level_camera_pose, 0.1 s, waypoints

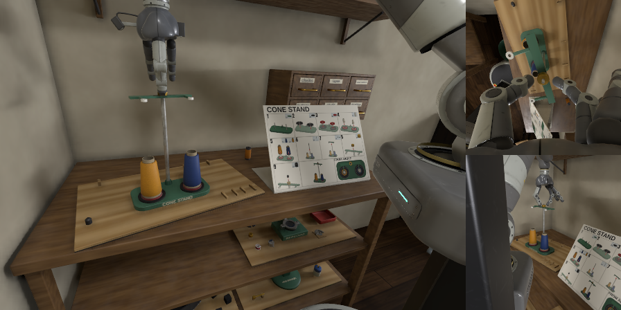R -189 61 627, 0 100 0, -27 0 96, 36, tips 0 -31 176, 30 124 157, 0 28 178, -30 124 157. Base. Camera 1170, 2 38 93, 100 -5 0
R453515407500600500473500596036t500500500i500500500m500500500r500500500 B500500500

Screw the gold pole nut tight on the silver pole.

R453515407500600500451500587036t500499500 B500500499
